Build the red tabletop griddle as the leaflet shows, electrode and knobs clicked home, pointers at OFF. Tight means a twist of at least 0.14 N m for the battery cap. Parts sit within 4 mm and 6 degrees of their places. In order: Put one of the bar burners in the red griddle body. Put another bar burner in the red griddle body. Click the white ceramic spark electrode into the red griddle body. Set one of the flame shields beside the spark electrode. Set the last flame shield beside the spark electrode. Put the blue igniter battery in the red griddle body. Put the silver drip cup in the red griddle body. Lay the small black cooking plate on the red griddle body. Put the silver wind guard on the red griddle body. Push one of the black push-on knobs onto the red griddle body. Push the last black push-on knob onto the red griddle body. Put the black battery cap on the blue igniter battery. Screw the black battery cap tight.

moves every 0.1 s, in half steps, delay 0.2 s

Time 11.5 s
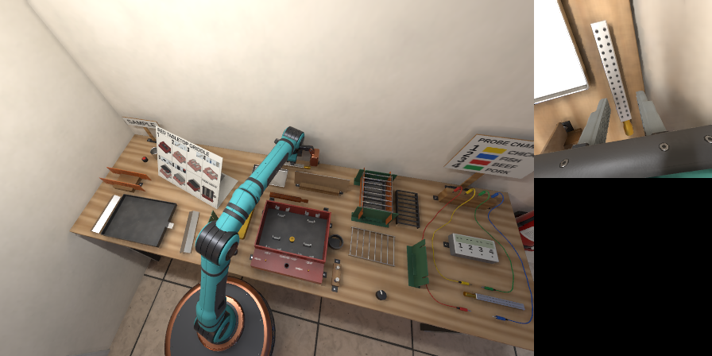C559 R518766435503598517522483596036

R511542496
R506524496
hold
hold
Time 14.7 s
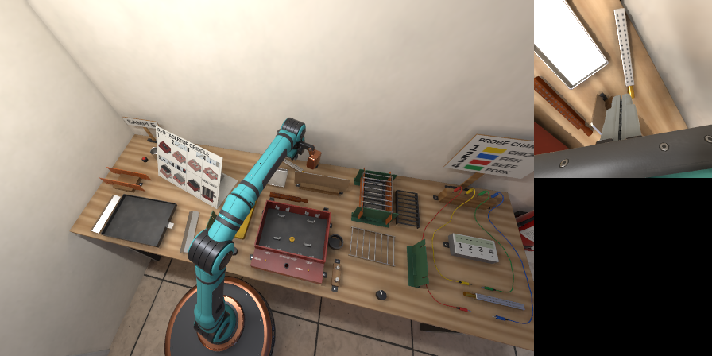C559 R518743424507599512554486583012

R475568554497478501500
R481558535498482499500
R490536517
hold
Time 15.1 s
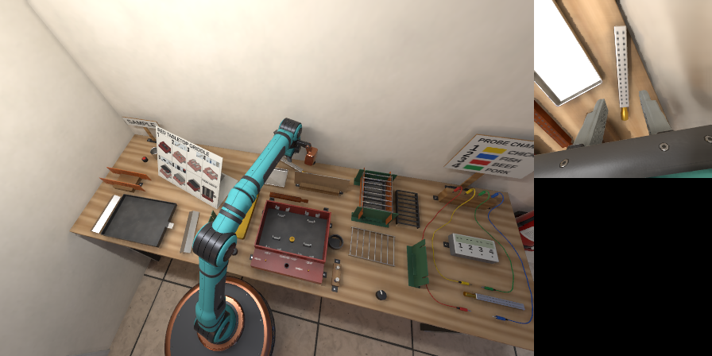C559 R515753433505599511544488589044

R497504501
hold
R498498499
hold
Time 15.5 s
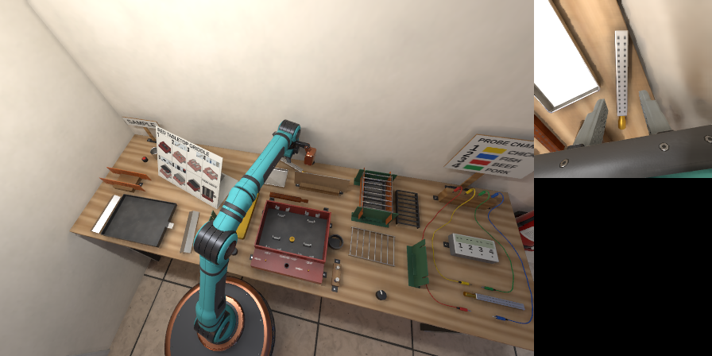C559 R514757434505599511541488590044

R498500499
R506516496
R515536492
R526562488
R530580483
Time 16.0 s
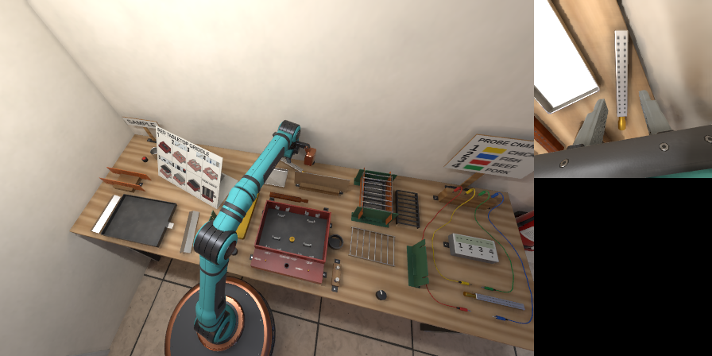C559 R514758434505599511541488590044

R529582485
R522574486
R516556490
R510540493
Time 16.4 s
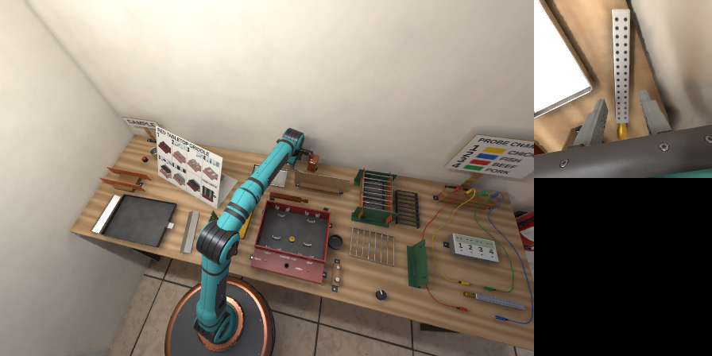C559 R518768432505599511541488590044

R504524495
hold
hold
hold
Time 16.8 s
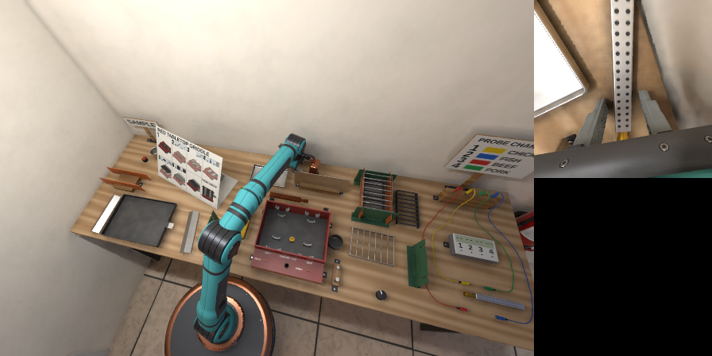C559 R521777431505599511541488590044

hold
R498496499500500500460
R498496499502500501460
R498496499502500501460
R498498499
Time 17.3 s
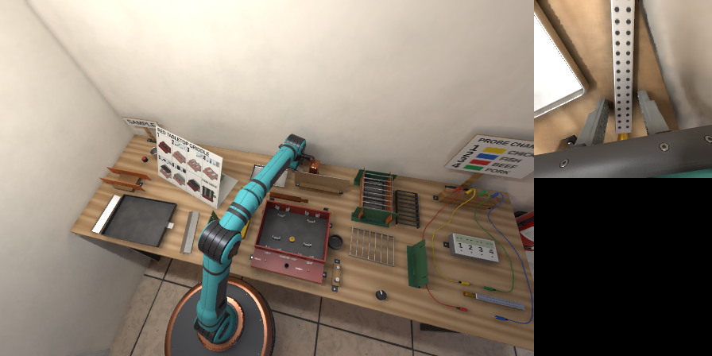C559 R521777431505599511541488590030

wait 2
R498480499
R498460499
R497428496
R495402491
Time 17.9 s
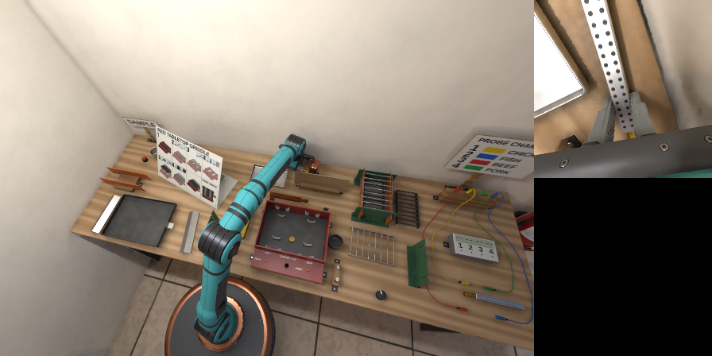C559 R521777431505599511542488590021

R493378481
R490366469
R486360454498508499500
R481366441497518501500
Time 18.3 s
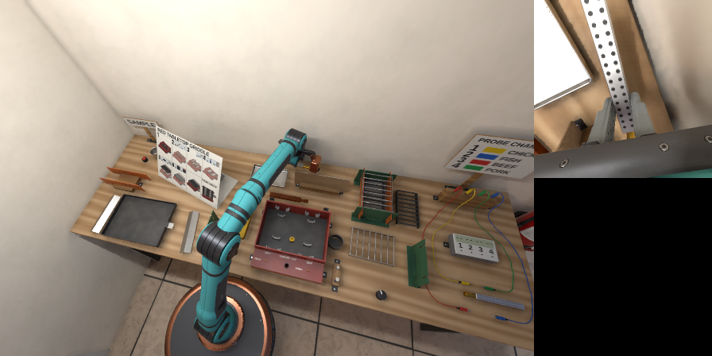C559 R520765430505599511542488590021

R479378431497532501500
R477388421496540503500
R476402414496546503500
R473412406496548503500
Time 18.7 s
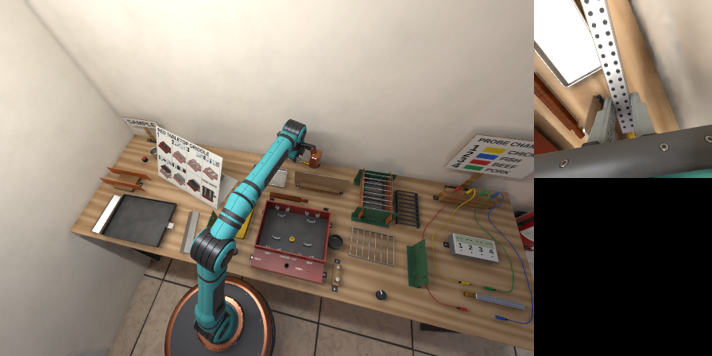C559 R518744423506599510548488587021

R471426396496550503500
R468438388496550505500
R466458383496550505500
R464478379496550505500
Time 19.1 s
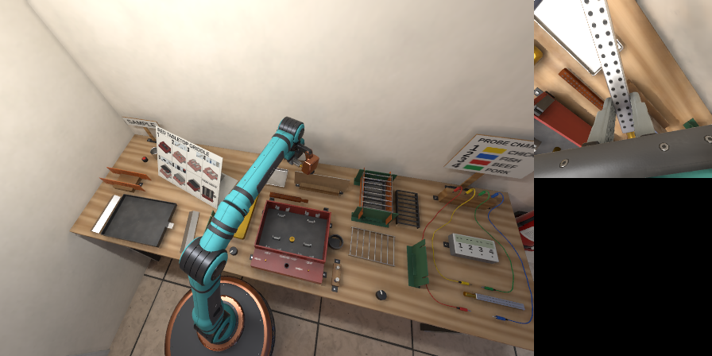C559 R515730409507600507568490572021

R465498377497550505500
R463512377498550504500
R465522377498550504500
R464528379498550504500
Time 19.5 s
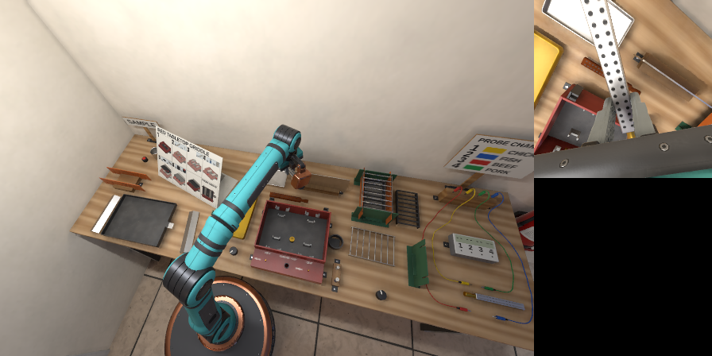C559 R510726391506600504586493551021

R464532379497550505500
R464532379497550505500
R464534379497550505500
R465536382498550504500
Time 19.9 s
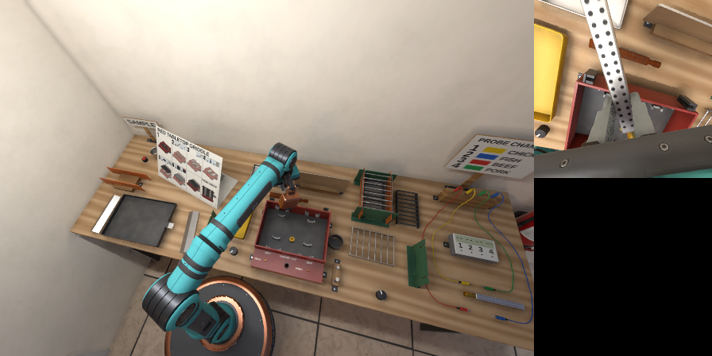C559 R505730372505600502596495526021

R465540382500550504500
R465544386500548504500
R468550394500542504500
R472552409498534504500
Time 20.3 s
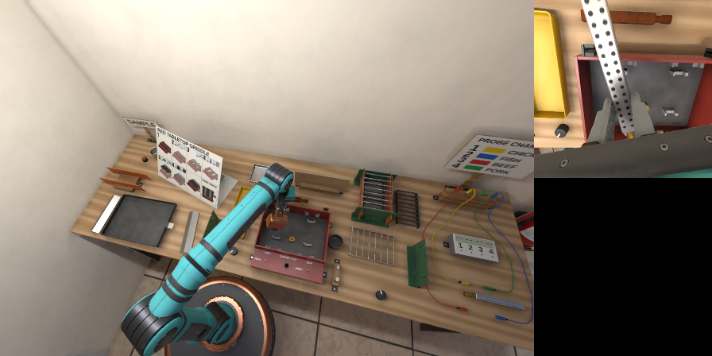C559 R500736354502600500600498500021

R479550435499522502500
R486540458499512502500
R494526480
hold
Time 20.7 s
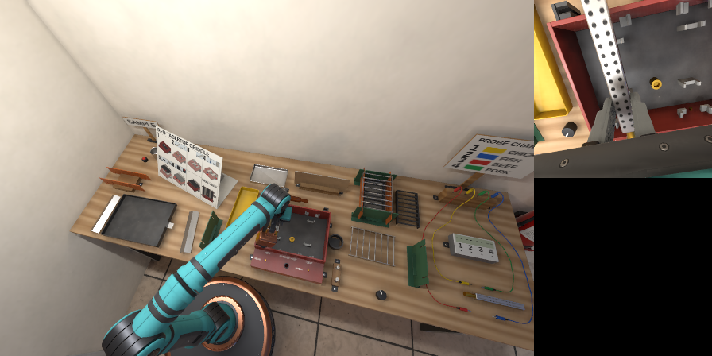C559 R495744339500600500598500479021

hold
hold
hold
R496514498
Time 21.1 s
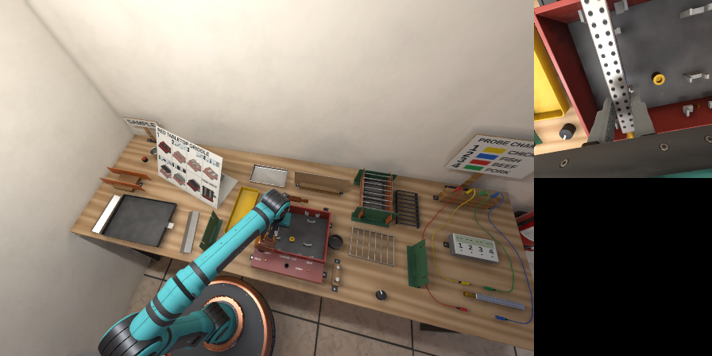C559 R495748337500600500597500477021

R496532498501502498500
R496552498
R498560499
R498564499
R498560499
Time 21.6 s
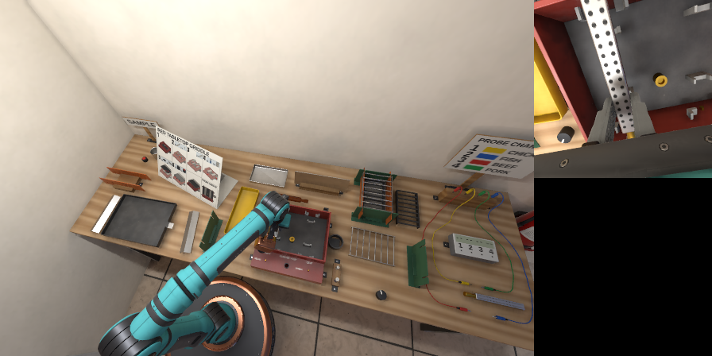C559 R495752337500600500597500477021

R498550499
R498538499
R498530499
R498524499
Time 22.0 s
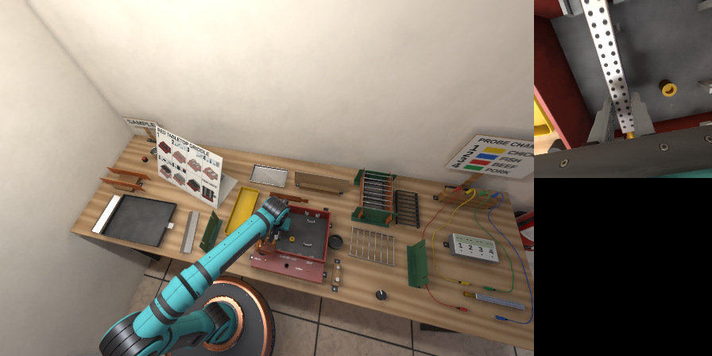C559 R495761337500600500597500476021

R499516497
hold
hold
R498498499
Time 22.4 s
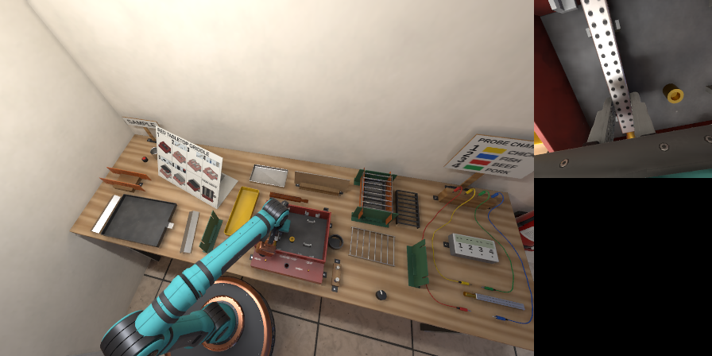C559 R494766337500600500597500476021

hold
hold
R498498499500500500516
hold
hold
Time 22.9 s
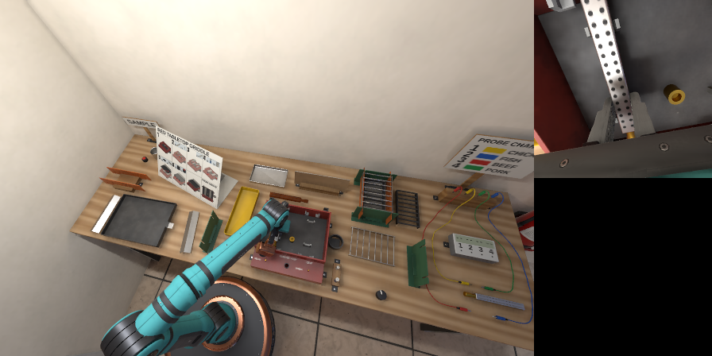C559 R494767337500600500597500476022

hold
R499486497
R499468497
R499442497
R498416499
